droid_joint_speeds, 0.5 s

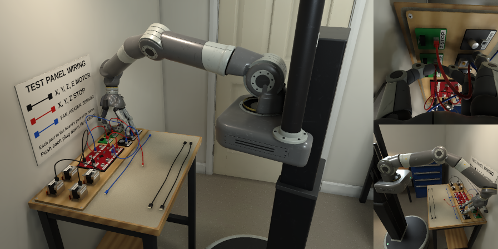R joints -8 74 -31 55 -109 -82 -16, 751 -17 40, -9 24 -97, -98 -21 4, 2, tips 0 -13 160, 30 94 177, 0 11 162, -30 95 176. Torso joints 844. Base. Camera -154 898 694, 43 -78 -45, -88 -48 -1

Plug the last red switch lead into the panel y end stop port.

[-0.03, 0.00, -0.03, 0.02, -0.03, 0.04, -0.01, 1.00, 0.000, 0.000, 0.000, 0.000, 0.000, 0.000, 0.000, 0.000, 0.000, 0.000, 0.000, 0.000, 0.000, 0.000, 0.000, 0.000]
